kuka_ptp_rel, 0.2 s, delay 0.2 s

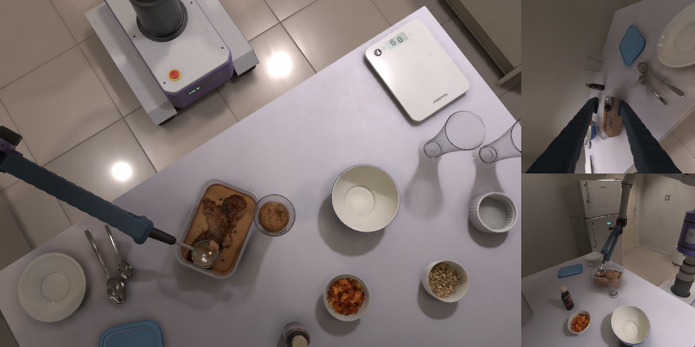R joints 52 67 103 95 65 -82, 768 -345 128, 81 43 -40, -33 -23 -92, 62. Torso joints 270. Camera 946 -158 985, -15 9 -98, 55 84 0

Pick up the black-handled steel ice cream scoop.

PTP_REL {A1 -0.04, A2 0.06, A3 -0.11, A4 0.00, A5 -0.04, A6 0.09}
